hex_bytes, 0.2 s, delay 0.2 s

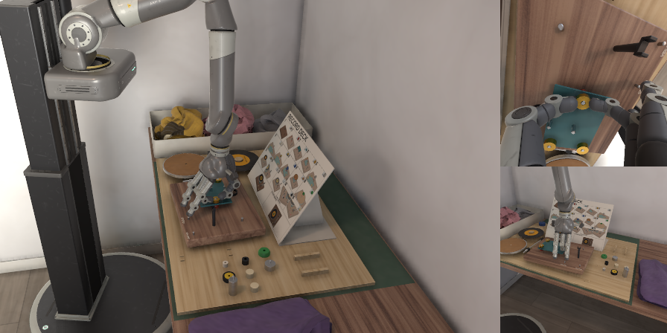R -85 881 1294, -7 100 -4, -85 -8 -53, 17, tips 0 -22 157, 30 105 172, 0 19 159, -30 98 175. Base. Camera 959, 2 50 87, 100 -3 0

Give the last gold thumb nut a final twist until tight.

7F67FC7FF7FC7DF990FC18008008008007ED80F800800800800800800800800800
